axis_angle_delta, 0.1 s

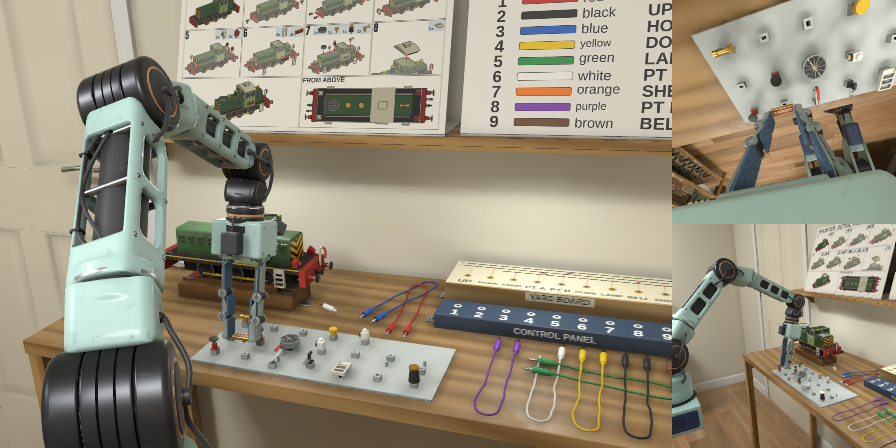R 525 173 865, -25 0 -97, -1 -100 0, 37. Base. Camera -379 -390 1376, 88 37 -31, 37 -93 -5

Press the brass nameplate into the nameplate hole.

position: 1.0 0.7 0.9; rotation: 0.00 -1.00 0.00 8.5; gripper: 2.8
